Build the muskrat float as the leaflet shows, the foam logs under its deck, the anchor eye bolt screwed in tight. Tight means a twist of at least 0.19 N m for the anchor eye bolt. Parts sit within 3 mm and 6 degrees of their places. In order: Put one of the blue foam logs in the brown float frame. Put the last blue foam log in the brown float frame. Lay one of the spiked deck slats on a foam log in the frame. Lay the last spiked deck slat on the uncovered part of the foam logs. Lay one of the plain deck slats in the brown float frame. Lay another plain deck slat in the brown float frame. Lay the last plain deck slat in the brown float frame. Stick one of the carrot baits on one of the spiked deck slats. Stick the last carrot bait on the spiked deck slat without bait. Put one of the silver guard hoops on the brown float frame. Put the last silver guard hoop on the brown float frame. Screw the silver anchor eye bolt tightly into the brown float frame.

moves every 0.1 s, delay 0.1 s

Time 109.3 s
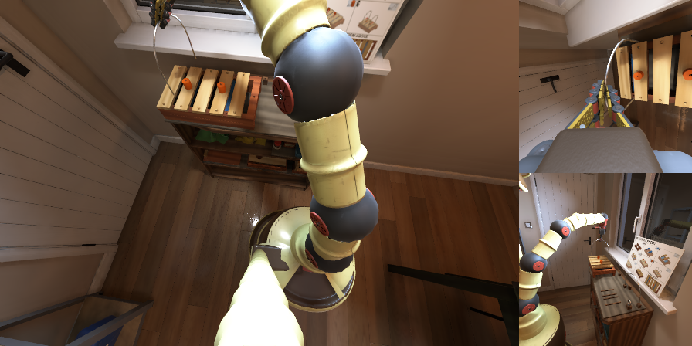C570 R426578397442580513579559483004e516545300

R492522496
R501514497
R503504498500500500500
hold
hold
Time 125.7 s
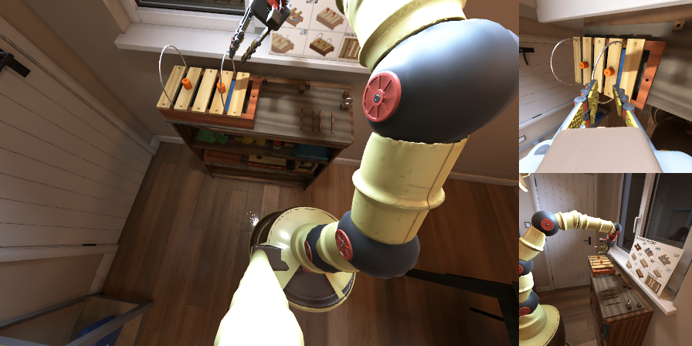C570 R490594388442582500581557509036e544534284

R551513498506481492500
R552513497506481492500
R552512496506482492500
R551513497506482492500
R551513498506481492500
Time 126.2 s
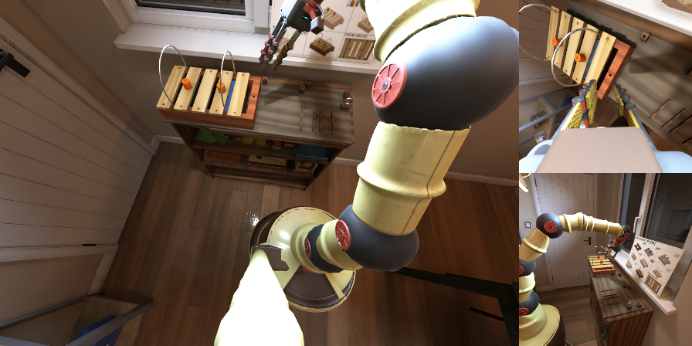C570 R513601387453588493581546537036e548535287

R551513498505481492500
R552513498505481492500
R551513498506482492500
R552513498507482492500
R552512497506481492500
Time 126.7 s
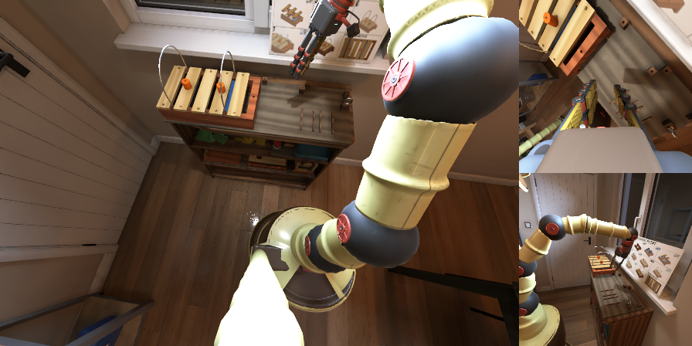C570 R541609386469594489567530567036e553536289

R552512498506481492500
R551513498506482491500
R551513498506482491500
R551512498506481492500
R552513498506481492500
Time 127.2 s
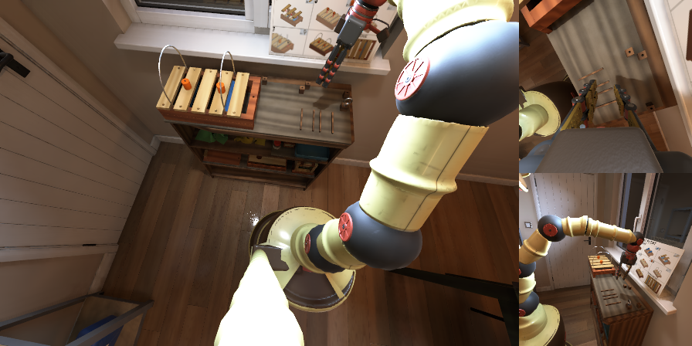C570 R564615385483598491548516586036e557537288

R552514499506481492500
R551516499507482492500
R547519499506483493500
R533528498504488494500
R517533498502494496500
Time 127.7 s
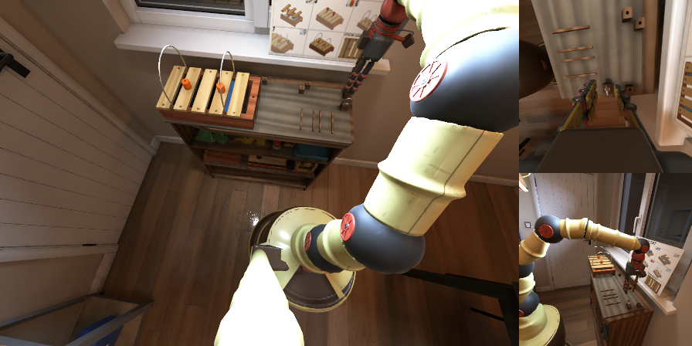C570 R589623385496600498519503598036e561537287

R505525499501498498500
R501509499501499499500
hold
hold
hold
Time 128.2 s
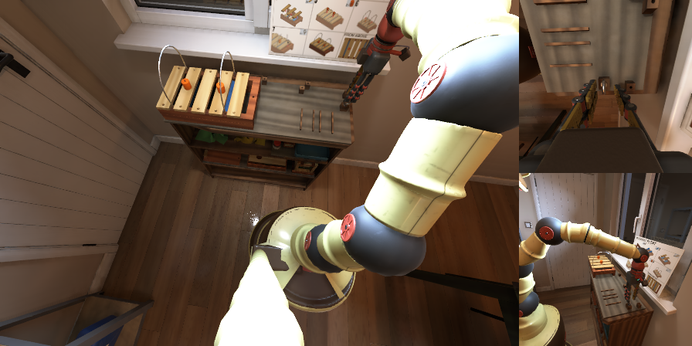C570 R593632385500600500514500599036e562539287

hold
hold
R500499500
hold
hold
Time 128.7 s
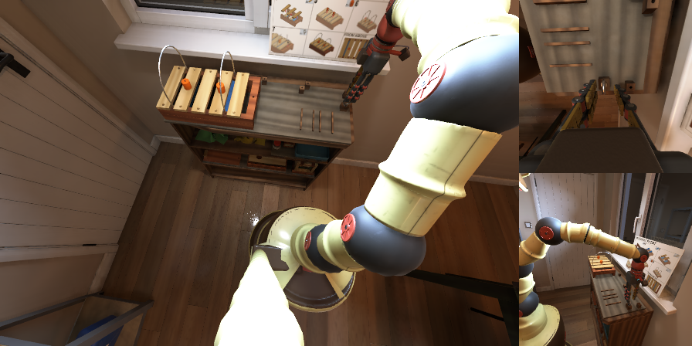C570 R593632385500600500514500599036e562539288

R500499499
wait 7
R502504497
R503510495
R503519495
R501521497
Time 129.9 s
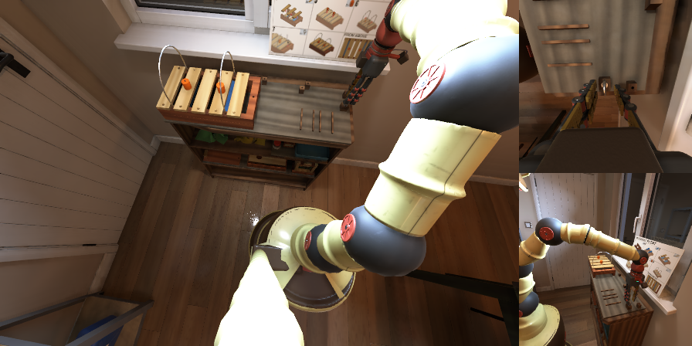C570 R594637384500600500514500599036e563539288

R500516498
hold
hold
R500497499500500500464
hold
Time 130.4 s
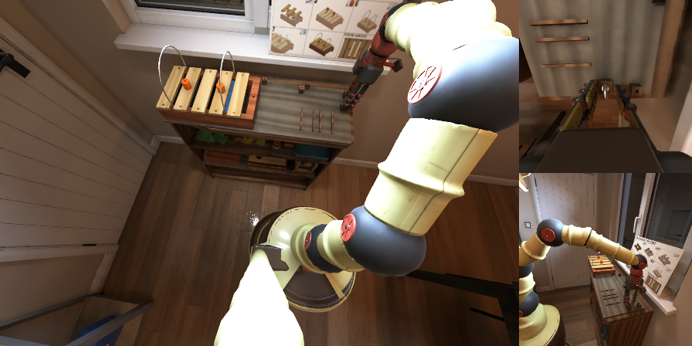C570 R594641384500600500514500599036e563540289

R500499499
hold
hold
hold
hold
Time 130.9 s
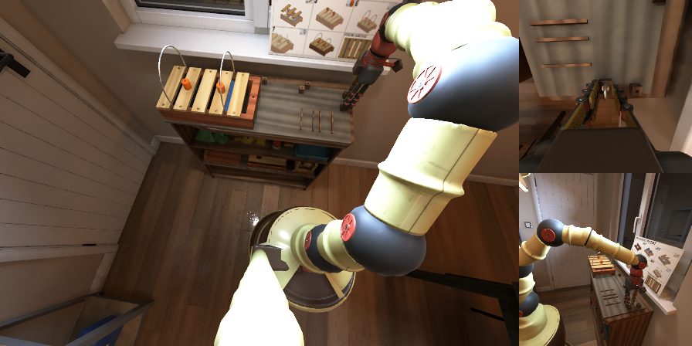C570 R594641384500600500514500599024e563540289

hold
hold
hold
hold
hold
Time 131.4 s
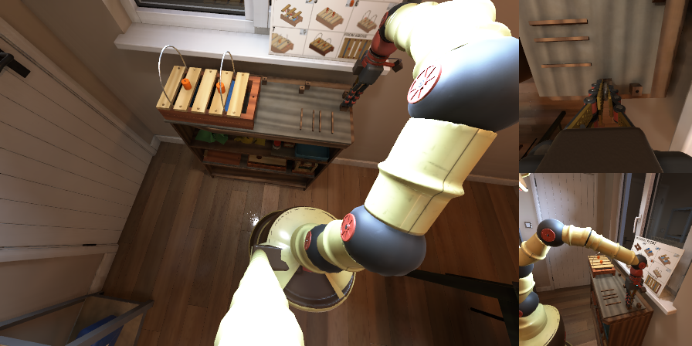C570 R594641384500600500514500599007e563540289

hold
hold
R500498499
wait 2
R500483499
R499467499
R495451499
R487451499
R470464500
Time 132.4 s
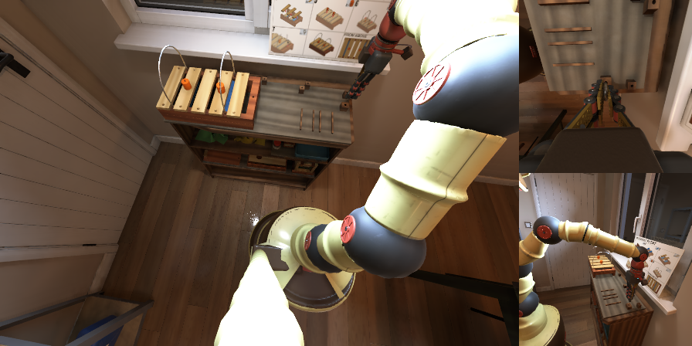C570 R593628384500600500514500599007e562538286

R453482500
R443495499
R441497499
R442498498
R443498499
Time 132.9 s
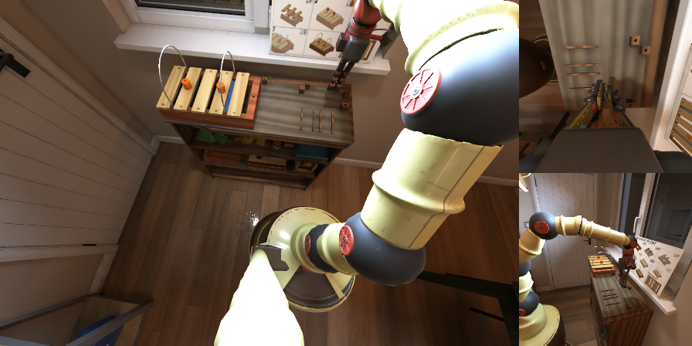C570 R565621384501600500514500599007e553534281

R443499499
R443499499
R443498499
R443498499e484505506
R444498499e484506508
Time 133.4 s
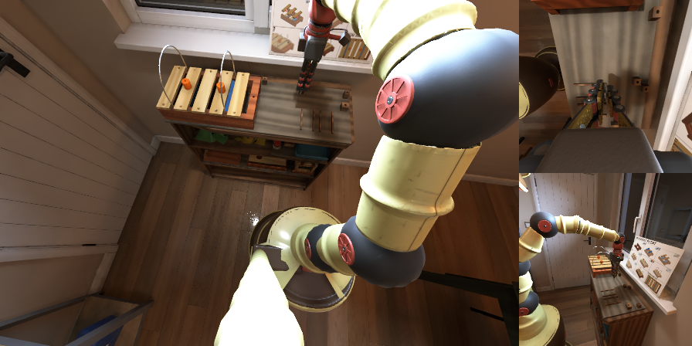C570 R539621385501600500514500599007e547534281

R444498499e483506509
R443497499e482505511
R443498499e481506512
R443498499e480508513
R446499499
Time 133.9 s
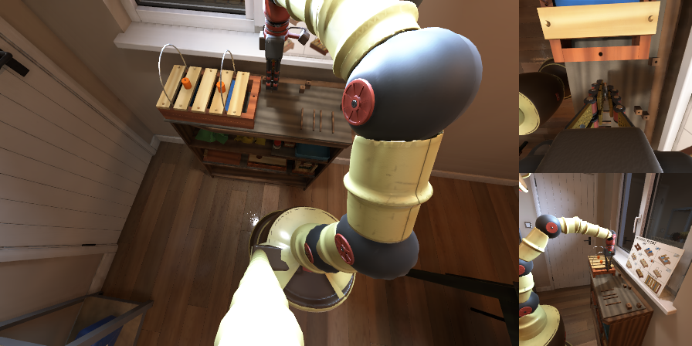C570 R507620385501600500514500599007e536536285

R459505499
R476511499
R491509499
hold
hold
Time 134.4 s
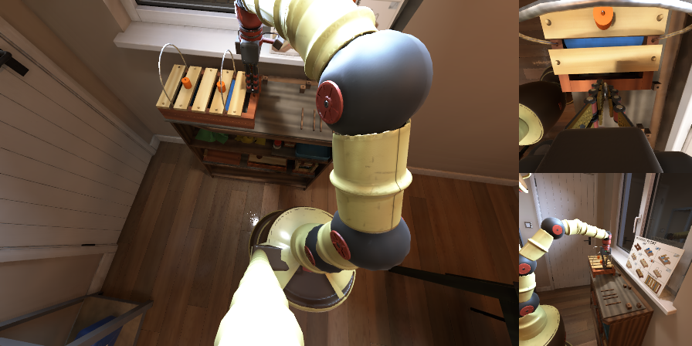C570 R495624385500600500514500599007e532538288

hold
hold
hold
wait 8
R503499499
R504500500500501500500
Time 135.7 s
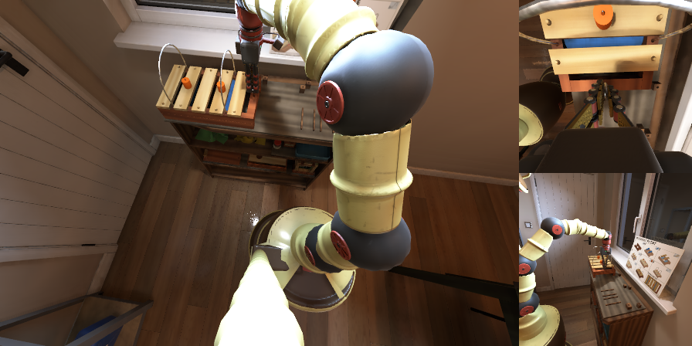C570 R495623385500600500514500599007e532538288

R503504500
R502507499
R501505498
hold
hold
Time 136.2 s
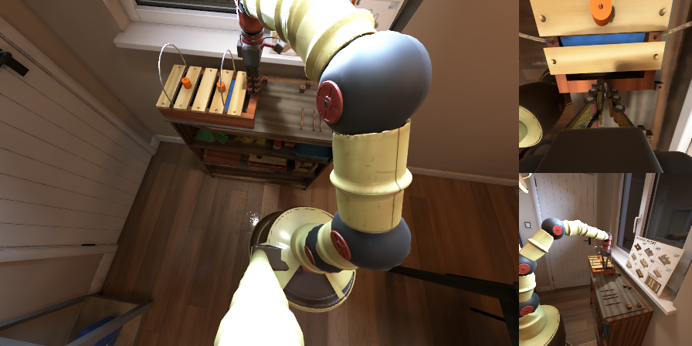C570 R496626385500600500515500599007e532538288

hold
hold
R501504499
R501508499
R501507499
R501502499
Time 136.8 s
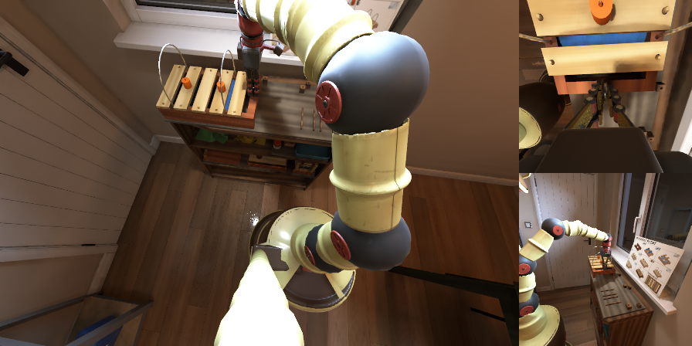C570 R496628385500600500515500599007e532539288

hold
hold
R501502499500522500500
R501502499500544500500
R501501499500557500500
R501501499500558500514
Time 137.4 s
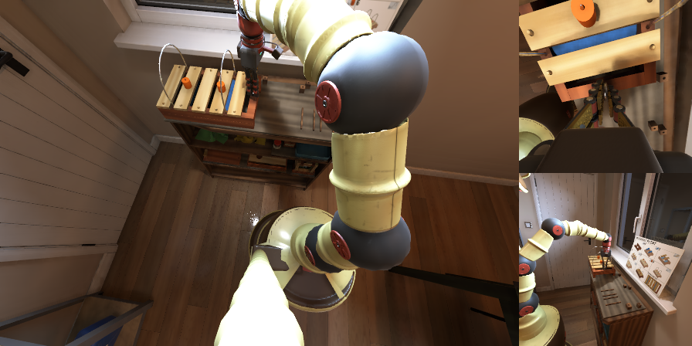C570 R496628386500600500541500591007e532539289

R501501499500558500503
R501500499500558500500
R501500500500558500500
R502499500499558500500
R502497499500558500500
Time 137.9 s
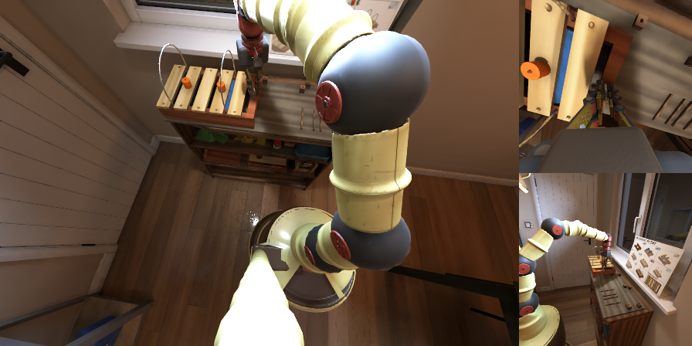C570 R496628385500600500599500514011e532539288

R502496499500558500500
R501496498500557500500
R501496498500557500500
R502496498500557500500
R501495498500558500500
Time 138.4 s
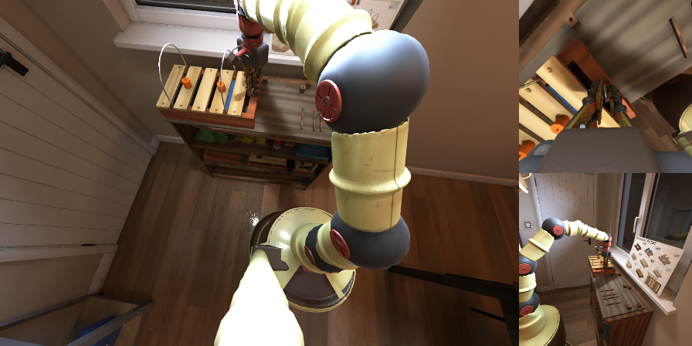C570 R496628385500600500565500424011e532539288

R501495498500558500500
R501496498500557500500
R501496499500557500500
R501496499500557500500
R501496499500557500500
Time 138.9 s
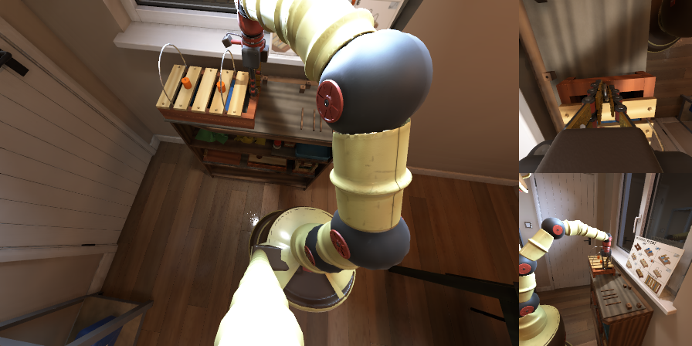C570 R496627385500600500471500404011e532538288

R500497499500554500500
R500497499500535500500
R501498499500515500500
R501498499
hold
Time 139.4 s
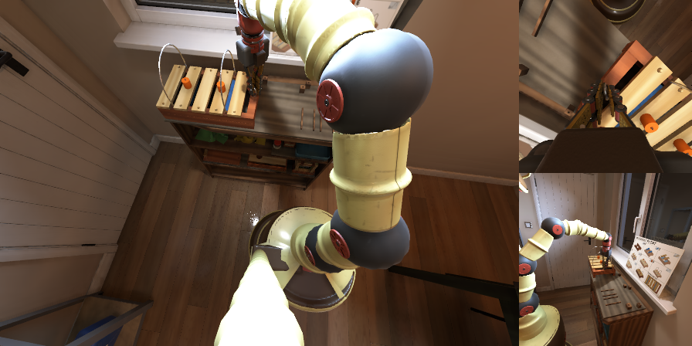C570 R496627385500600500416500446011e532538288

hold
R501498499500500500534
hold
hold
hold
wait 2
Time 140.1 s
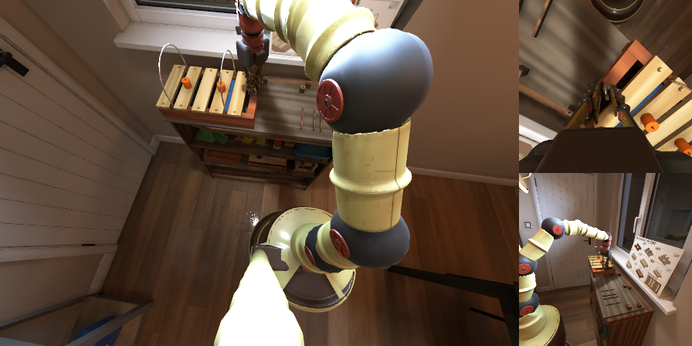C570 R496627385500600500415500447028e532538288

hold
hold
hold
hold
R501498499500487500500
R501498499500465500500
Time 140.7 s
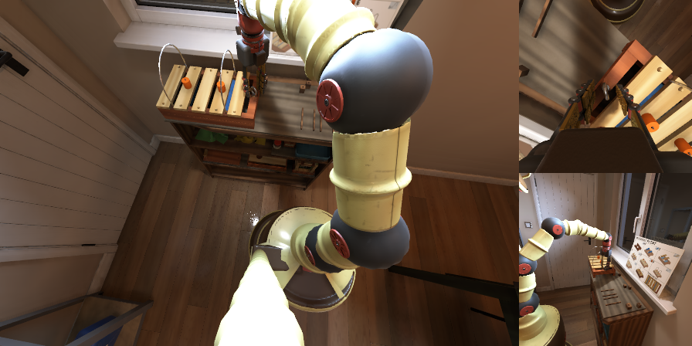C570 R496627385500600500415500447045e532538288

R501498499501447500500
R501499499501441500500
R501498498500440500500
R501498498500440500500
R500498499500440500500
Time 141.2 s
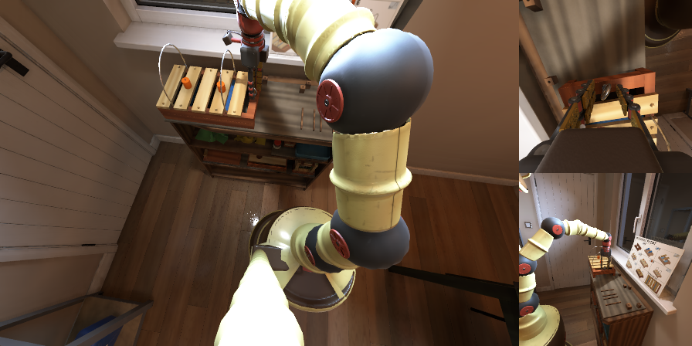C570 R496627385500600500482500402045e532538288

R501498499500441500500
R501498499500441500500
R501498499500440501500
R501499499500440501500
R501498499500440500500
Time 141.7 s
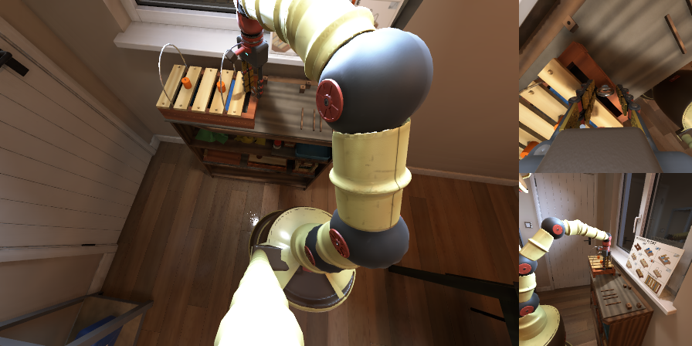C570 R496627385500600500583500444045e532538288

R501498499500440500500
R501498499500440500500
R501499499500441500500
R501499499501441500500
R501498498501440501500
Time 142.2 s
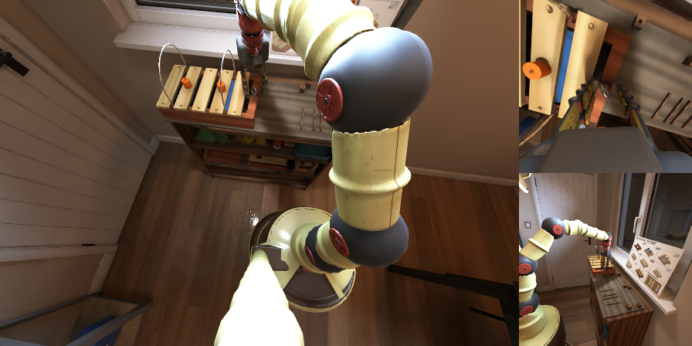C570 R496627385500600500594500534045e532538288

R501498498500440501500
R501498499500440500500
R501498500501440500500
R501498499501440500500
R501498498500441500500
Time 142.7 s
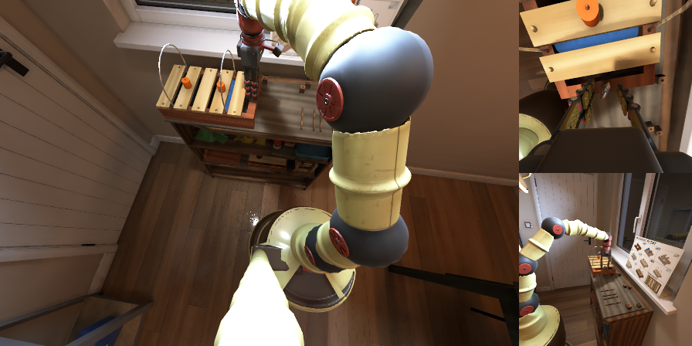C570 R496627385500600500517500598045e532538288

R500498499500441500500
R500499499500440500500
R501499499500440500500
R501498498500440500500
R501498499501440501500
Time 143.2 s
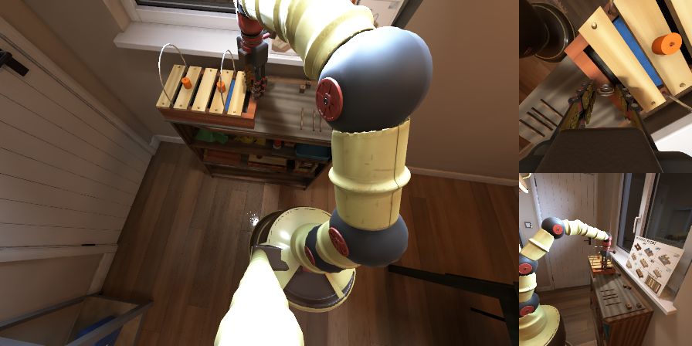C570 R496627385500600500424501565045e532538288

R501498499500440501500
R501498499500453500500
R501498499500475500500
hold
Re500505502
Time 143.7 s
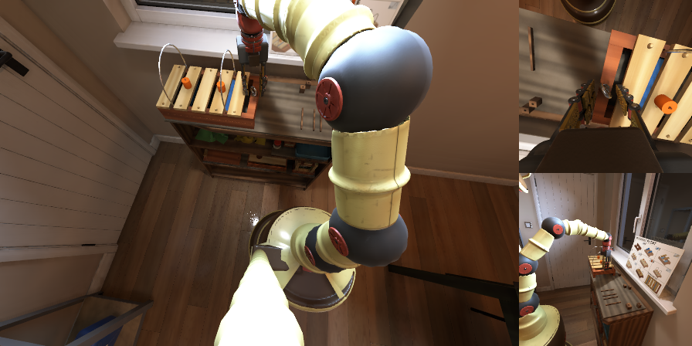C570 R496627385500600500401500485045e532538288

R501498499500501500466
hold
hold
hold
hold
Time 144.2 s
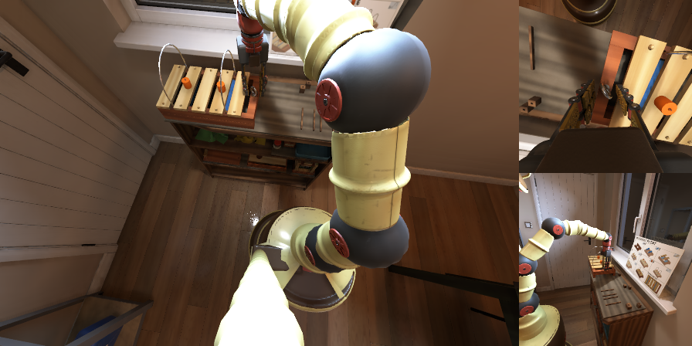C570 R496627385500600500401500485045e532538288

hold
hold
hold
hold
hold
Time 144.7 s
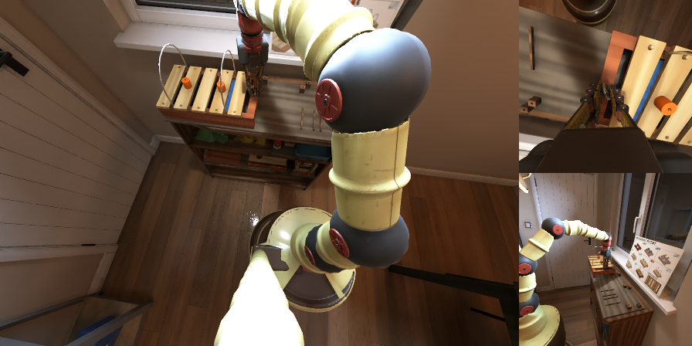C570 R496627385500600500401500485013e532538288

R501498499501512500497
R501498499501535500500
R501498499500553500500
R501498499500559500500
R501498499500560500494
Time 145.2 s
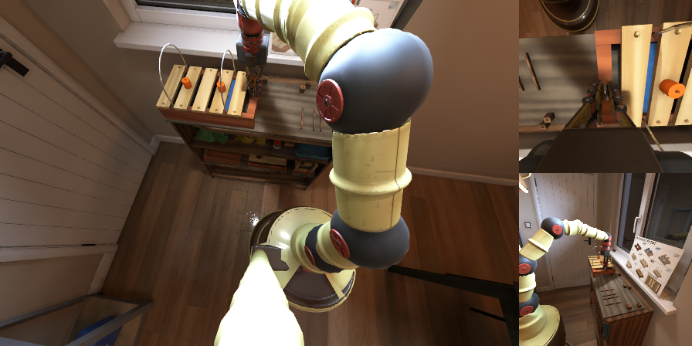C570 R496627385500600500403500526011e532538288

R501498499500560500505
R501498499500560500500
R501497499500560500500
R501497499500560500500
R501498499500560500500
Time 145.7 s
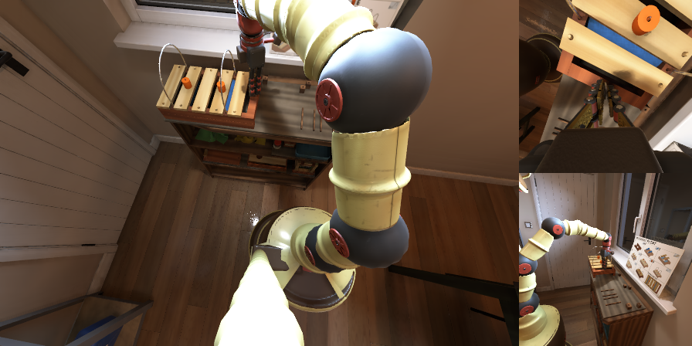C570 R496627385500600500474500596009e532538288

R501499499500560500497
R501499499500560500500
R501499499500560500500
R501499500500560500506
R501498500500560500500
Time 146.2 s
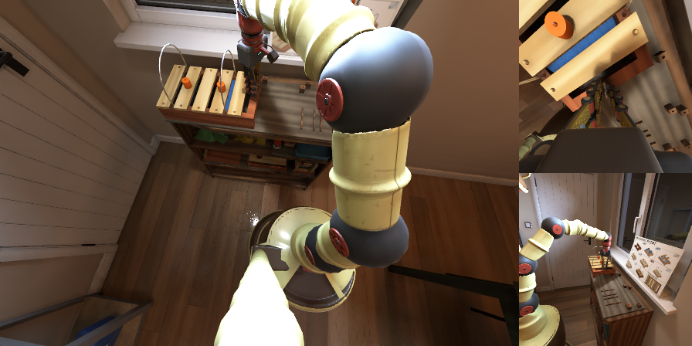C570 R496627385500600500577500563014e532538288

R502498499500560500500
R502498499500560500514
R502498499500560500500
R502498499500560500500
R502498498500560500500
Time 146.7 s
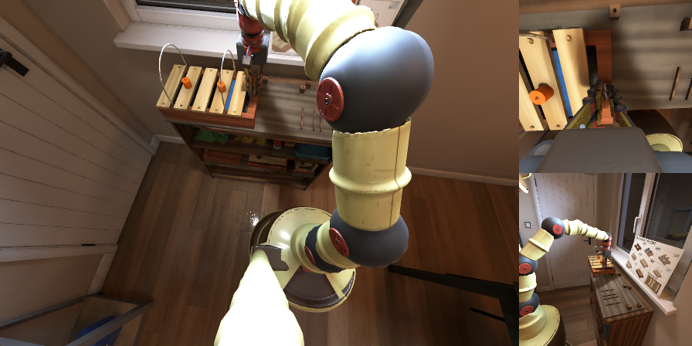C570 R496627385500600500597500475011e532538288

R501499498500560500496
R501499499500560500500
R501498499500560500500
R501498499500560500500
R501498498500560500500
